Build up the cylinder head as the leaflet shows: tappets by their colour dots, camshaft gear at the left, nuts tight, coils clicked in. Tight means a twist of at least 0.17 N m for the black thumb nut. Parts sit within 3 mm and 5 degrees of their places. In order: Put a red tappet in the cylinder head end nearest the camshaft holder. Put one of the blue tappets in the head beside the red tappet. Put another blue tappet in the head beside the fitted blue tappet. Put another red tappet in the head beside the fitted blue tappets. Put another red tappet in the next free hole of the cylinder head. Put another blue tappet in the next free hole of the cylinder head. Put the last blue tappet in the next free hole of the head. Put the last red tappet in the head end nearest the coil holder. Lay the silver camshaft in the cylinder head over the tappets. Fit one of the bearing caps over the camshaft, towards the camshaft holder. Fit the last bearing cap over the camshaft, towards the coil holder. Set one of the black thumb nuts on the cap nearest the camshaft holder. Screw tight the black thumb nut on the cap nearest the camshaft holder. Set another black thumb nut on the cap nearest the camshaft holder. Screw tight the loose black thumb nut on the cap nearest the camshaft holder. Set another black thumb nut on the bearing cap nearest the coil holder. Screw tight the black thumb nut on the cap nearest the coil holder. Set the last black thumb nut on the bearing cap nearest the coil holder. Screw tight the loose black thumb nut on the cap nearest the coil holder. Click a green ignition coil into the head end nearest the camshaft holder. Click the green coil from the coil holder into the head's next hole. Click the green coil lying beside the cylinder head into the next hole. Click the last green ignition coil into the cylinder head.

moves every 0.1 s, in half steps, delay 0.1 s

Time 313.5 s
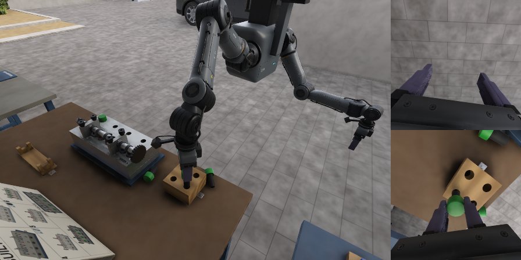C538 R492635364500600500481500598034e513530436 L729698473500600500568500574094e669648541

R447424550
R438434558
R434440560
R432440562
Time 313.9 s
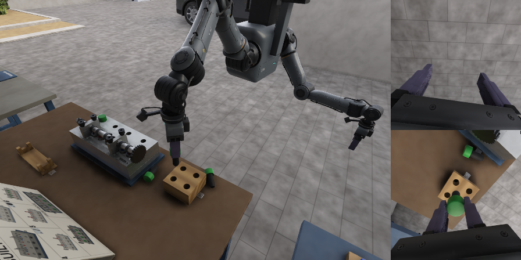C538 R481618374500600500481500598034e513520446 L729698473500600500568500574094e669648541

R432442562e490478545
R430446562e467492550
R426458567e449506549
R424470570e450514545
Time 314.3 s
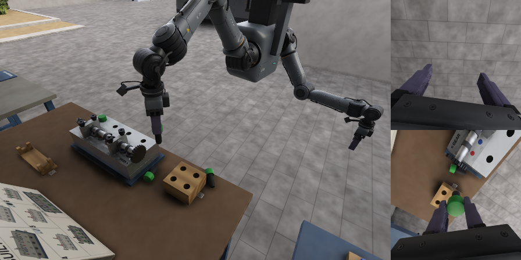C538 R466605388500600500482500598034e509516458 L729698473500600500568500574094e669648541

R422482571e456516537
R422490571e463516532
R419494572e466516527
R419496572e473516522
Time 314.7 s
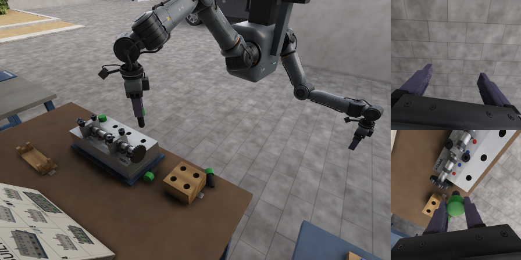C538 R449600404500600500481500598034e499519467 L729698473500600500568500574094e669648541

R419500572
R419508572
R424524570
R429540566
